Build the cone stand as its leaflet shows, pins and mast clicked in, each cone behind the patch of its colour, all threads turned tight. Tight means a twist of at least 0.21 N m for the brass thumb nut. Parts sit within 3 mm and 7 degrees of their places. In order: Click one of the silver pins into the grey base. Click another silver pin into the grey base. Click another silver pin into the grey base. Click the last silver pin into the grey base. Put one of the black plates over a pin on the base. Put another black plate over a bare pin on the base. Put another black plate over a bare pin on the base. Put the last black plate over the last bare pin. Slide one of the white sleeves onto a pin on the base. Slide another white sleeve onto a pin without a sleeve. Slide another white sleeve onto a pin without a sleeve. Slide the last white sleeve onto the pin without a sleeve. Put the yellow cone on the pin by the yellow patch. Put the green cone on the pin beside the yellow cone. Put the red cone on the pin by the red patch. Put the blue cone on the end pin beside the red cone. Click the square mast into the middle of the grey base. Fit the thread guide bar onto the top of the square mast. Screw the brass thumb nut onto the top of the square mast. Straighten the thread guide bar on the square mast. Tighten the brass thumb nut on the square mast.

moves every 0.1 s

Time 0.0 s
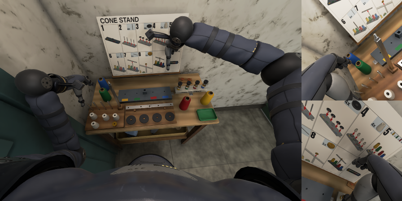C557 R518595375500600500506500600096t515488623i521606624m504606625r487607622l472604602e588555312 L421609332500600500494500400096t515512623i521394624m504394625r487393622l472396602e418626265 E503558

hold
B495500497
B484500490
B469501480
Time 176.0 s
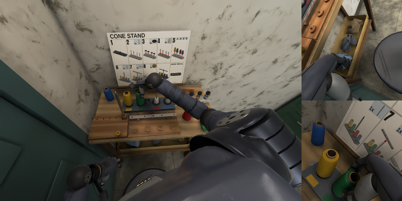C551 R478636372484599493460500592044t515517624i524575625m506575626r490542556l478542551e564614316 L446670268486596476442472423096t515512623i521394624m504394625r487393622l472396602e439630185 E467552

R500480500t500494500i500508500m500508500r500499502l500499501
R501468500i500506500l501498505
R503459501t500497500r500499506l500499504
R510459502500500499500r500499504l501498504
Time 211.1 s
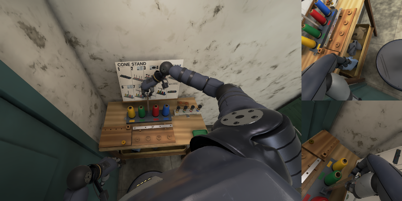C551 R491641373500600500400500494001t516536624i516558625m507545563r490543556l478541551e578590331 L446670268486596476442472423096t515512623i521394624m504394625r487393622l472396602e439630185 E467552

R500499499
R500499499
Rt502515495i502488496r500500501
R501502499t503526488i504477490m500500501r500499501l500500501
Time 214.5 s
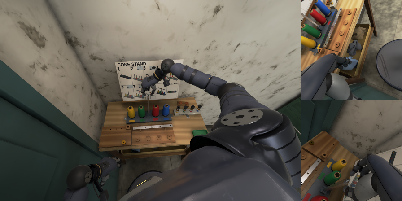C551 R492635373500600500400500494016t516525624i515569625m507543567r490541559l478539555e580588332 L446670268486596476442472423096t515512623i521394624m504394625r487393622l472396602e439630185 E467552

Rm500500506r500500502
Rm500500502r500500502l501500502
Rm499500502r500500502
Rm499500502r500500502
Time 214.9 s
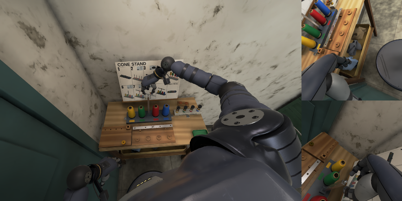C551 R492634373500600500400500493017t515525624i515569626m507543572r490541562l479539557e580588332 L446670268486596476442472423096t515512623i521394624m504394625r487393622l472396602e439630185 E467552

R500500499r500500502l500500502
Rt500499501i500502500m500500502
Rt499491502i501511502m500501512
Rt499479502i503523501m499512533r500500501
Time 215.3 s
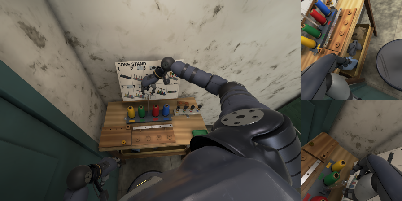C551 R492634373500600500400500493026t515519626i515577627m506542582r490541564l478539559e580588332 L446670268486596476442472423096t515512623i521394624m504394625r487393622l472396602e439630185 E467552

Rt500470499i506529499m498540547r500499501
Rt501473497i505523497m500559536r500499501
Ri506513497m501545516r500499501l500500501
Rt500493498m502527502
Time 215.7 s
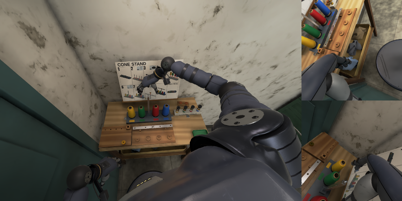C551 R492634373500600500400500493096t515489623i522603625m505599626r490540566l478539559e580588332 L446670268486596476442472423096t515512623i521394624m504394625r487393622l472396602e439630185 E467552

hold
hold
hold
R500499499t500502501i500501500m500499500
R502496493500504500500t500514502i500493500m500491500
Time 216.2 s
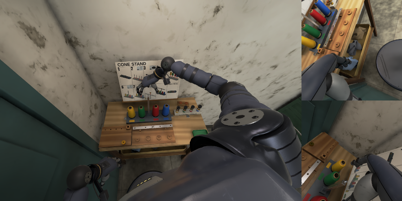C551 R492634373500600500400500493096t515488623i524602625m506606625r490540566l478539560e580587332 L446670268486596476442472423096t515512623i521394624m504394625r487393622l472396602e439630185 E467552

R504495486500509500500t500516501i500490500m500488500
R507501474500514500500t500512501i500490500m500488500
R509509465500517500500t500506500i500490500m500488500
R509515464500519500500i500489500m500488500
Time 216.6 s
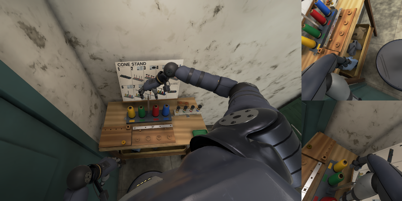C551 R494633365500600500400500509073t515504627i524591626m506593625r490540566l478539560e589584326 L446670268486596476442472423096t515512623i521394624m504394625r487393622l472396602e439630185 E467552

R508518468500519500500t500501498i500490500m500488500
R506520473499519500500t500508499i500490499m500488500
R505520477499519501500t500510500i500494500m500493500
R505520480500519501500t500511500i500495500m500495500
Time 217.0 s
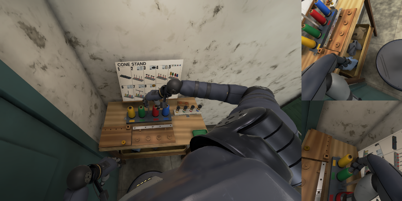C551 R498642351500600500408500539051t515511624i523577625m506576625r490540566l478539560e596584320 L446670268486596476442472423096t515512623i521394624m504394625r487393622l472396602e439630185 E467552

R505520483500519500500t500501500i500499500m500499500
R504521485500519500500t500508499i500494499m500493499r500501499l501500499
R503522487500519500500t500502500i500498500m500498500r500501500l501500500
R503522489500519500500t500505500
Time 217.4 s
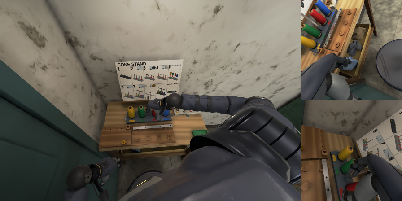C551 R499651344499600500423500563038t515518624i523572625m506571625r490540565l479539559e597592313 L446670268486596476442472423096t515512623i521394624m504394625r487393622l472396602e439630185 E467552

R502522492500519499500t500509499i500496500m500497499l500500499
R502524493500519499500t501521495i499489498m500491497r500500497l500500497e491527481
R502525495501519500500t500499500i500501500m500501500r500500501l500499500
R501526496500518500500t500493501l500500501
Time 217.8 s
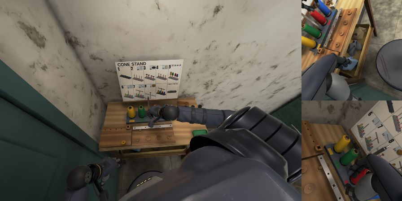C551 R500661341499600500444500583020t516531622i523566624m506567624r491540564l479539558e594603304 L446670268486596476442472423096t515512623i521394624m504394625r487393622l472396602e439630185 E467552

R500527498500518499500l500500502
R500529502500519499500t500496501
R500532505500519500500
R498536509501518500500
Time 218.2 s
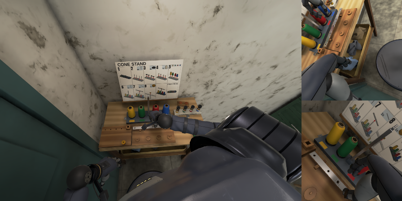C551 R500674341499600499469500595037t515521624i524572625m506572625r490541566l479539560e586615295 L446670268486596476442472423096t515512623i521394624m504394625r487393622l472396602e439630185 E467552

R498539511501518500500
R497536510500516500500e474518489
R498529508500512500500
R499516505
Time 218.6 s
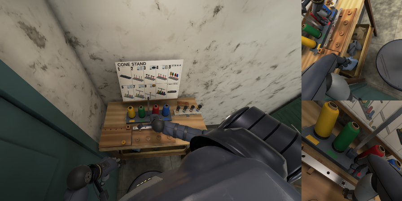C551 R499688345499600500489500599037t515521624i524573625m506572625r490541566l479539560e575623289 L446670268486596476442472423096t515512623i521394624m504394625r487393622l472396602e439630185 E467552

R500505502
R500500500500500500500
hold
Rt500504500i500497500m500497500
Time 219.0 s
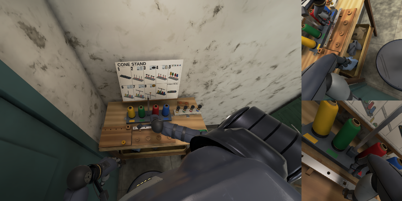C551 R499691346499600500492500600037t515521624i524573625m506572625r490541566l479539560e574623289 L446670268486596476442472423096t515512623i521394624m504394625r487393622l472396602e439630185 E467552

R500503500500501499500t500510498i500496499m500496499r500500499l500500499
R500507500t500503500i500497500m500498500l501500500
R500512499t501509498i500495499m500496499l500500499
R501514500501500499500t500497501i500501501m500501501l500500501
